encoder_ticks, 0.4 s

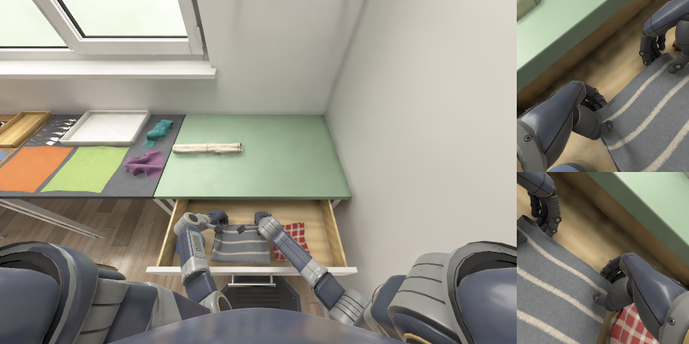R joints -40 -2 1 76 -13 -49 41, 359 1 681, -18 8 -98, 98 11 -18, 27, tips 15 26 124, 21 68 125, 4 68 125, -13 69 122, -28 71 109. L joints 84 -17 -52 80 18 -61 -54, 365 165 681, -22 -19 -96, -94 29 16, 27, tips 15 -26 124, 21 -68 125, 4 -68 125, -12 -69 122, -27 -71 109. Torso joints 645. Base. Head 0 54. Camera 105 0 1496, 58 0 -81, 0 -100 0
1594,2029,2059,2909,1896,1489,2518,27,15,26,124,21,68,125,4,68,125,-13,69,122,-28,71,109,3003,1850,1459,2953,2257,1357,1435,27,15,-26,124,21,-68,125,4,-68,125,-12,-69,122,-27,-71,109,645,0,0,2048,2048,2666

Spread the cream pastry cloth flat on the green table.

1597,2036,2062,2908,1900,1485,2509,38,15,20,124,21,73,125,4,74,125,-13,74,122,-28,76,109,3005,1858,1440,2953,2258,1358,1454,37,15,-20,124,21,-73,125,4,-73,125,-12,-73,122,-27,-76,110,645,0,0,2048,2048,2666
